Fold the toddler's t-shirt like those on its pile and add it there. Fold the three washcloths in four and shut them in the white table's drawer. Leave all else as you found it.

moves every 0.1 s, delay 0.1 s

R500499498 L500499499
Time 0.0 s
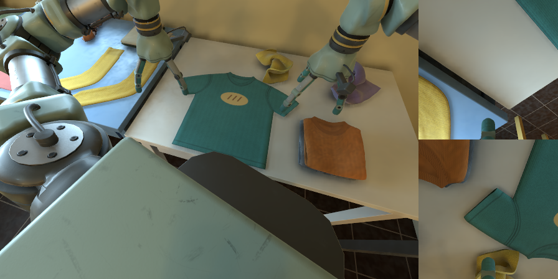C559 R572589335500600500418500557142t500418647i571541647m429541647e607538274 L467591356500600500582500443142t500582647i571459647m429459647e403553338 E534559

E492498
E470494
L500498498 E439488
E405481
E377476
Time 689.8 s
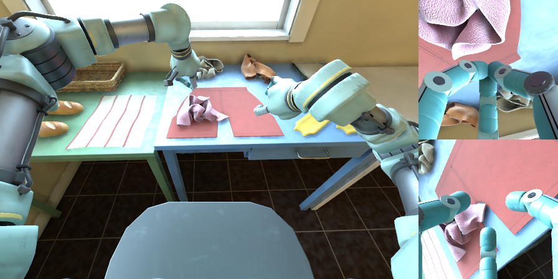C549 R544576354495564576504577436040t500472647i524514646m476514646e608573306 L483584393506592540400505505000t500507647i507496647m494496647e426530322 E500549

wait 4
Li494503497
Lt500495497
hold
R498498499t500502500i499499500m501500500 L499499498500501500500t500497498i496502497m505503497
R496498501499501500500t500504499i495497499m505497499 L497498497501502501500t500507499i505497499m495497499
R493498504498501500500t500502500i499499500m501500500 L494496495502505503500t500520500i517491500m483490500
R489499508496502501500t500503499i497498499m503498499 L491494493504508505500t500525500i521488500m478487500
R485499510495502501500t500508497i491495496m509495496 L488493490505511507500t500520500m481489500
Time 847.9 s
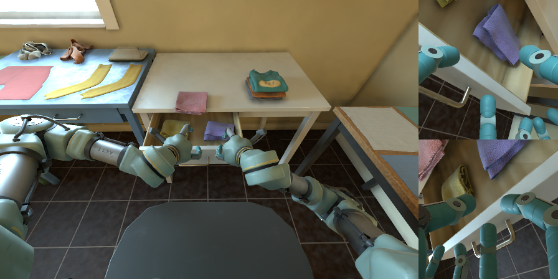C549 R516614345476557578516582445028t500478647i519511647m481511647e588617288 L482615348522556579515417554070t500544647i537479647m464479647e401570311 E500549

R523492506 L499500520503494499500
R524492505 L499500520503494499500
R523492505 L499499520502494499500m499500500
R523492505 L500500520502494500500
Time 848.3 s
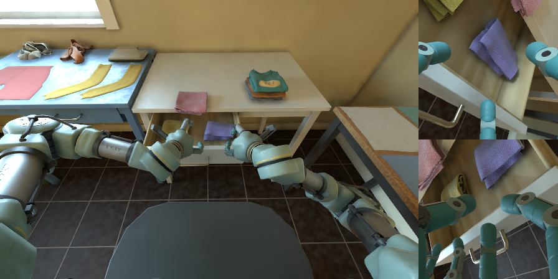C549 R523612347476558578516582445028t500478647i519511647m481511647e596612287 L481616355517554583511416553080t500548647i541476647m459476647e403572312 E500549

R523492506 L499500520503493500500
R523492506 L499501520503493500500
R523491506 L499501520503494500500
R523491506 L500501520502495500500
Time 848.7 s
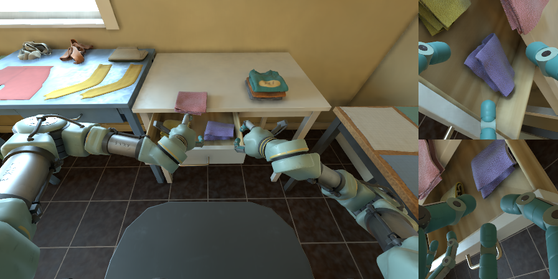C549 R531610349476557578516582445028t500478647i519511647m481511647e605607285 L481616362510551585507414551080t500548647i541476647m459476647e406573313 E500549

R523491505 L499502520502496500500
R522491505e519488491 L499503520501497499500
R522491505e518488490 L499505520501498499500
R522491506e518488490 L500505520501498500500
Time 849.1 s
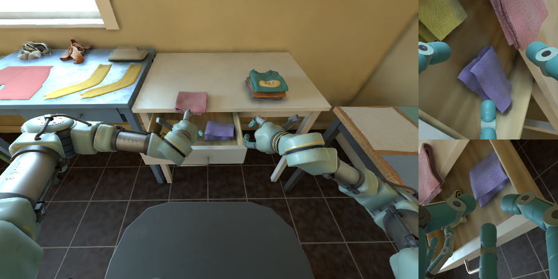C549 R539607351476557578516582445028t500478647i519511647m481511647e612602282 L480617369506550587504413549080t500548647i541476647m459476647e409573314 E500549

R523491506e519486490 L500506521501497500500
R523491505e518486490 L500507520501497500500
R523491505 L499507521501497500500
R522491505 L499507520501498500500
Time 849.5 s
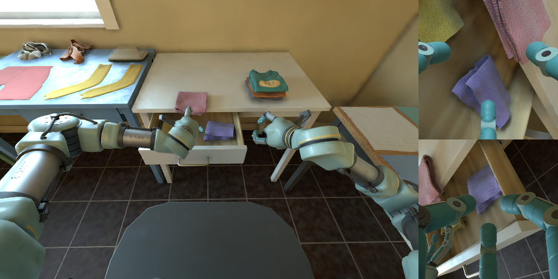C549 R547604354476558578517582445028t500478647i519511647m481511647e619597279 L480620377503549587502413549080t500548647i541476647m459476647e411574315 E500549

R520491505 L499506518501498499500
R518492504 L499505516502498499500
R514493503 L499504512
R510495502 L499502509501499500500
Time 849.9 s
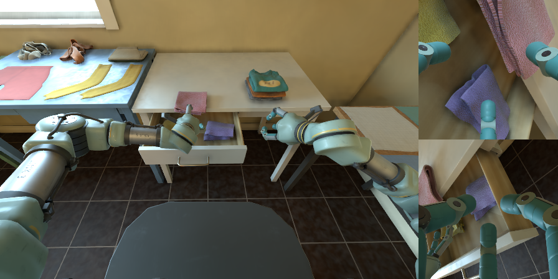C549 R554602356476558578516582445028t500478647i519511647m481511647e624592275 L480622384501548588500412548080t500548647i541476647m459476647e414575316 E500549

R505496501 L499500505
hold
R500498499
hold
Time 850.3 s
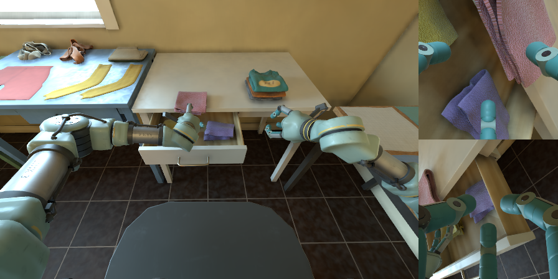C549 R557601356476557578516582445028t500478647i519511647m481511647e626590274 L480623386500547588500412547080t500548647i541476647m459476647e415575316 E500549

hold
hold
hold
R498499499 L498499499
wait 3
L499499500
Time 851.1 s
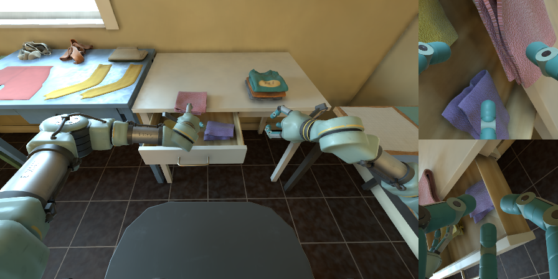C549 R557601356476557578516582445028t500478647i519511647m481511647e626591274 L480623386500547588500412547080t500548647i541476647m459476647e415575316 E500549

L499498502
L499498505
L500498507
L500499509e506493504
L500499511e507494504
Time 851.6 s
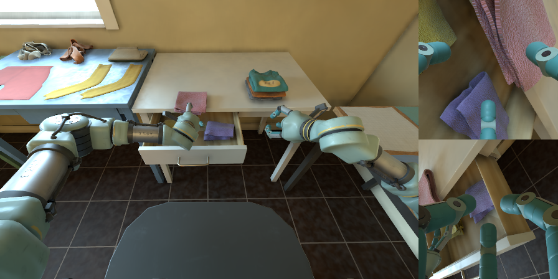C549 R557601356476557578516582445028t500478647i519511647m481511647e626591274 L480623388500547588500412547080t500548647i541476647m459476647e415575316 E500549

L499499512
L499499512
L499498511
L499498511
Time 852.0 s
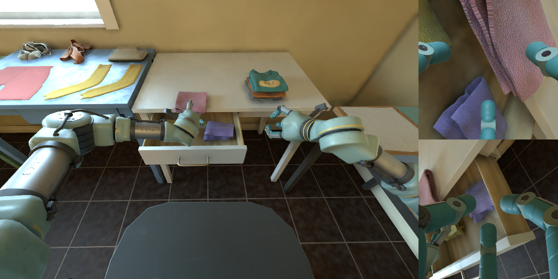C549 R557601356476557578516582445028t500478647i519511647m481511647e626591274 L480624392500547588500412547080t500548647i541476647m459476647e417573317 E500549

L499498512
L499499512
L500499512
L500499511
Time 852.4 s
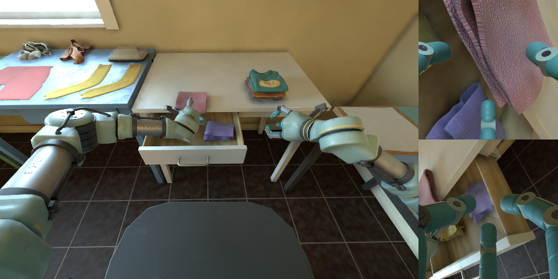C549 R557601356476557578516582445028t500478647i519511647m481511647e626591274 L480623397500547588500412547080t500548647i541476647m459476647e419572318 E500549

L499499510
L499499509
L499499507
L499498505
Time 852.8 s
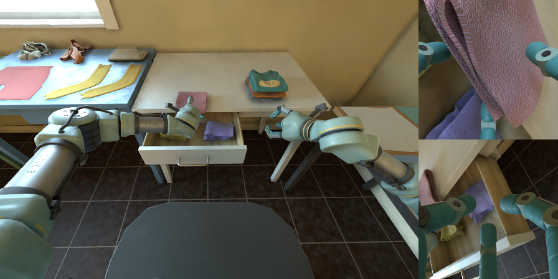C549 R557601356476557578516582445028t500478647i519511647m481511647e626591274 L480624401500547588500412547080t500548647i541476647m459476647e420572319 E500549

hold
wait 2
Li500501500m501500500
L499497499t500496499i495503499m505503499
L499496499t500497500i497502500m503502500
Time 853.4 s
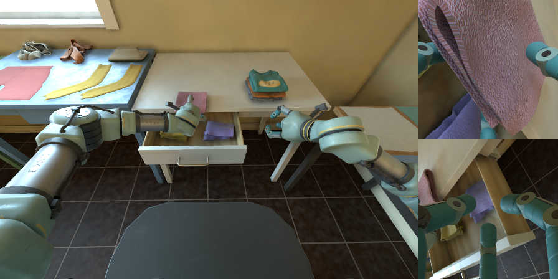C549 R557601356476557578516582445028t500478647i519511647m481511647e626591274 L480624402500547588500412547080t500548647i541476647m459476647e421571319 E500549

Lt500496499i496502499m504502499
L499496499t500491499i490506498m510506498
L499496499t500495500i496502500m504502500
L500495499t500496501i497501501m502501501
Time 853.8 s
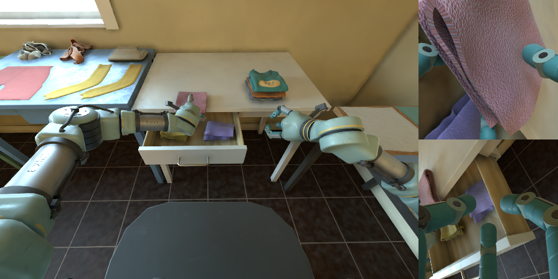C549 R557601356476557578516582445028t500478647i519511647m481511647e626591274 L480623402500547588500412547068t500543646i536479646m464479646e421571319 E500549

Lt500498500i497502500m503502500
L499495499t500492499i489506498m511506498
L499496499t500495500i497502500m504502500
L499495499t500497500i497502500m503502500
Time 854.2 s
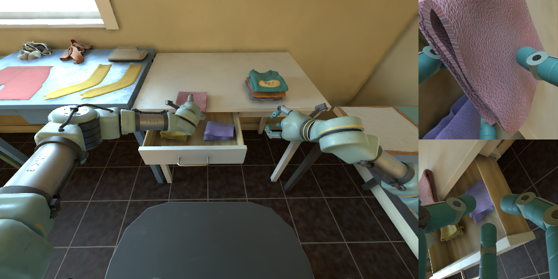C549 R557601356476557578516582445028t500478647i519511647m481511647e626591274 L480622402500547588500412547055t500537646i530483646m470483646e421570319 E500549

L499496499t500499501i501500501m499500501
L499496499t500498500i497502500m502501500
L499496499t500493499i492505498m508505498
L499496499t500499500i499500500m500500501
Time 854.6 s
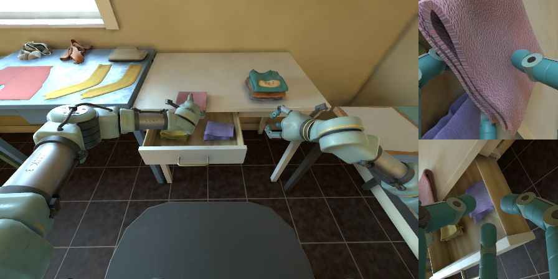C549 R557601356476557578516582445028t500478647i519511647m481511647e626591274 L480621402500547588500412547048t500533646i527484646m473484646e421570319 E500549

L499496499t500495499i495503499m505503499
L499496499t500499501i500500502m500500502
L499496499t500498500i498501500m502501500
L499496500t500494498i492505497m508505497
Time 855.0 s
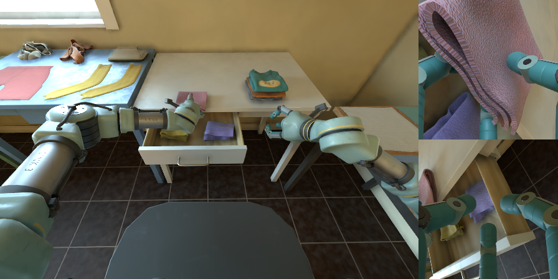C549 R557601356476557578516582445028t500478647i519511647m481511647e626591274 L480620402500547588500412547038t500528646i523487646m477487646e420569319 E500549

L499496500t500491497i489507495m512507495
Lt500488496i485509493m516509493
L500496499t500488496i487508494m514508494
L500496499t500490497i489506495
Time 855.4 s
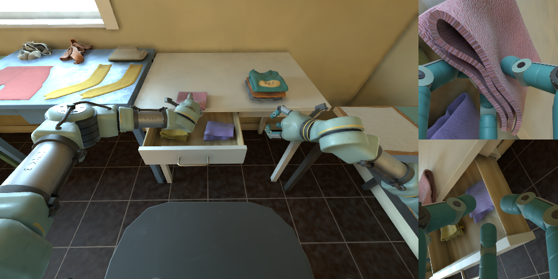C549 R557601356476557578516582445028t500478647i519511647m481511647e626591274 L480619403500547588500412547019t500521644i514492642m487492642e420569319 E500549

L499496499t500491497i490506496m509505496
L499497499t500491497i489506495m510506495
Li488507495
Lt500490496i488507494m511506495
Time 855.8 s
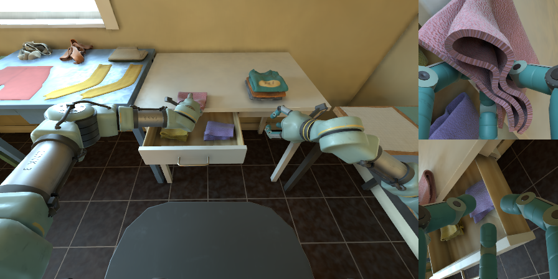C549 R557601356476557578516582445028t500478647i519511647m481511647e626591274 L480619403500547588500412547014t500518644i512493643m489494642e420568320 E500549

hold
Lt500489496i487507493m512507494
hold
Lt500489495
Lt500488495i486508492m513507493
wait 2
L500498496m513508493
L500497493499500500500t500488494
L501497489498500500500
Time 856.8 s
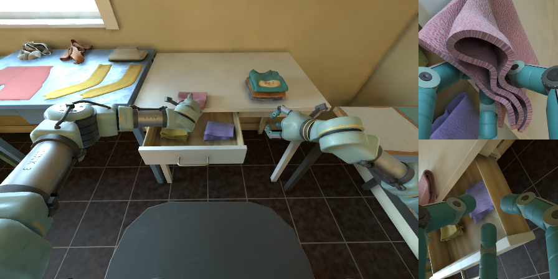C549 R557601356476557578516582445028t500478647i519511647m481511647e626591274 L480618402500547588500412547013t500517645i512493644m489493644e420568319 E500549

L501496486497500500500i485509492m514508492
L501496483496500500500
L501495481496500500500
L502495480496500500500t500487494
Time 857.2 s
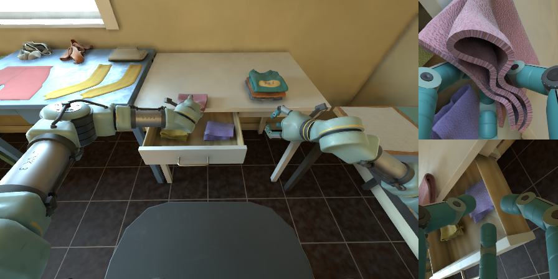C549 R557601356476557578516582445028t500478647i519511647m481511647e626591274 L480618398500550586500414550013t500517645i512493645m489493644e419568319 E500549

L503496480496500500500
L504496480495500500500i485509491
L505497480495500500500
L507497480495500500500m514509492
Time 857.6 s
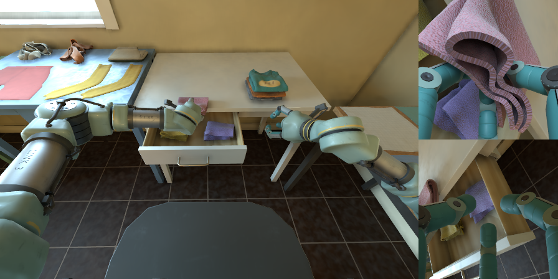C549 R557601356476557578516582445028t500478647i519511647m481511647e626591274 L482617391500555584500416555013t500517645i512493645m489493644e418566319 E500549

L509497479495500500500
L511497479495500500500e509493504
L513497480494500500500e510493504
L514498481494500500500e511495504
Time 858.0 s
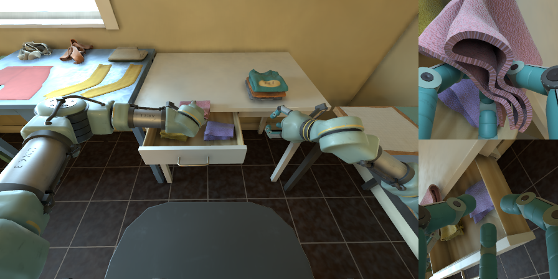C549 R557601356476557578516582445028t500478647i519511647m481511647e626591274 L485617384500560580500420560013t500517645i512493645m489493644e418565320 E500549

L515498483495500500500e513497504
L515498486495500500500
L516498489495500500500
L516498493
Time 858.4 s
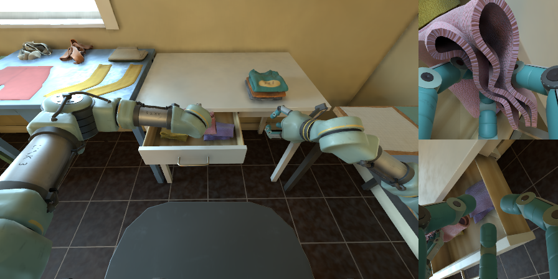C549 R557601356476557578516582445028t500478647i519511647m481511647e626591274 L490616379500565576501424565013t500517645i512493645m489493644e422563321 E500549

L517499496497500500500
L519499499
L520499501
L522499502
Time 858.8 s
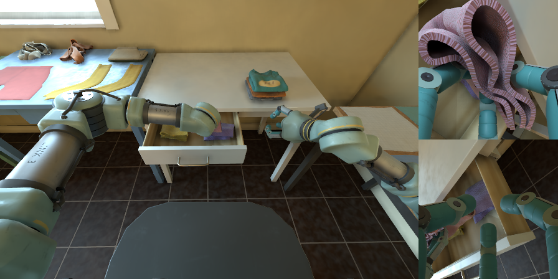C549 R557601356476557578516582445028t500478647i519511647m481511647e626591274 L497617378500567574501426567013t500516645i512493645m489493644e428562322 E500549

L522499502
L522499503
L520500503
L517500504
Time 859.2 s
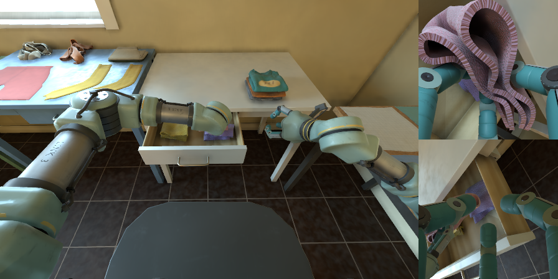C549 R557601356476557578516582445028t500478647i519511647m481511647e626591274 L504617379500567574501426567013t500516645i512493645m489493644e436563324 E500549

L513501505
L510501509
L506502513
L505501515
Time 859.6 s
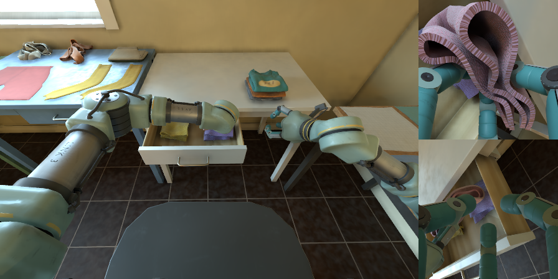C549 R557601356476557578516582445028t500478647i519511647m481511647e626591274 L509618382500567574501426567013t500516645i512493645m489493644e441563324 E500549

L503501515
L502501513
L501501509
hold
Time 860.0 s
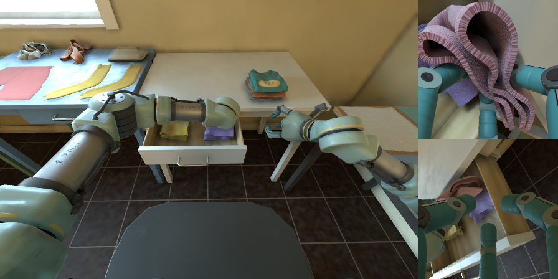C549 R557601356476557578516582445028t500478647i519511647m481511647e626591274 L511619387500567574501426567013t500516645i512493645m489493644e444564324 E500549

hold
hold
L499498499
hold
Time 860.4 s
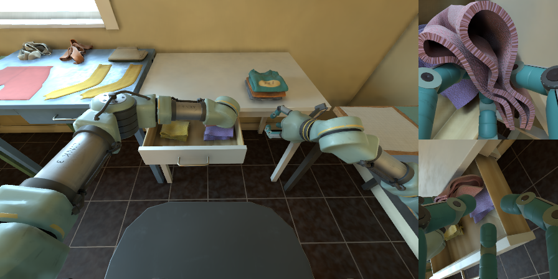C549 R557601356476557578516582445028t500478647i519511647m481511647e626591274 L511619388500567574501426567013t500516645i512493645m489493644e445565324 E500549

hold
hold
hold
hold
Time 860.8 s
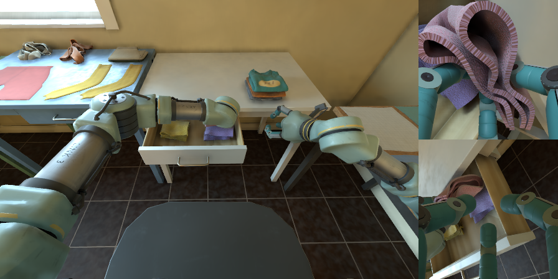C549 R557601356476557578516582445028t500478647i519511647m481511647e626591274 L511619388500567574501426567013t500516645i512493645m489493644e445565324 E500549

hold
hold
hold
hold
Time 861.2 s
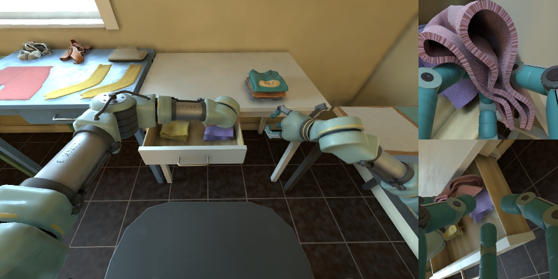C549 R557601356476557578516582445028t500478647i519511647m481511647e626591274 L511619388500567574501426567013t500516645i512493645m489493644e445565324 E500549

hold
hold
hold
hold
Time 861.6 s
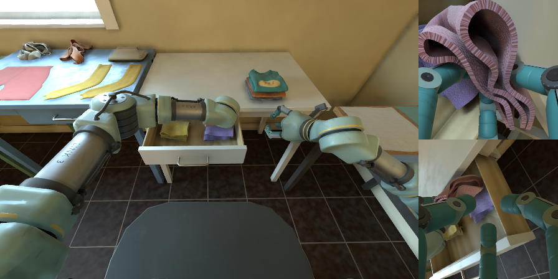C549 R557601356476557578516582445028t500478647i519511647m481511647e626591274 L511619388500567574501426567013t500516645i512493645m489493644e445565324 E500549

hold
hold
hold
hold
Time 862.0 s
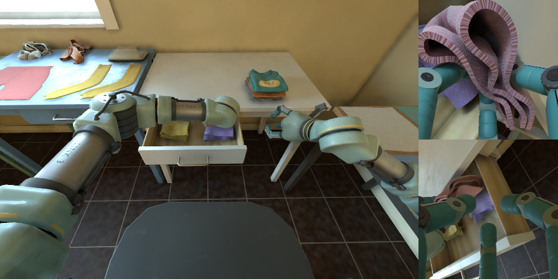C549 R557601356476557578516582445028t500478647i519511647m481511647e626591274 L511619388500567574501426567013t500516645i512493645m489493644e445565324 E500549

hold
hold
hold
hold
